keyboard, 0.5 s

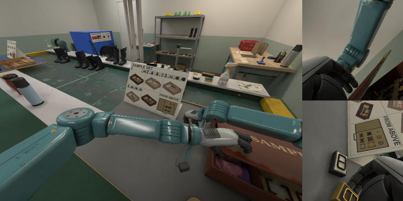R 225 465 372, 17 98 3, -46 5 89, 30, tips 15 25 124, 21 69 125, 4 71 125. L 269 324 159, 73 68 -6, -68 73 6, 36, tips 15 -22 124, 21 -73 125, 4 -73 125. Base. Head 0 37. Camera 490, 0 60 80, 100 0 0

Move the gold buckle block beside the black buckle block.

R> f3 x15 thumb -1 -10 3 index 0 7 2 middle 0 3 1 L> f1 x1 thumb -1 1 0
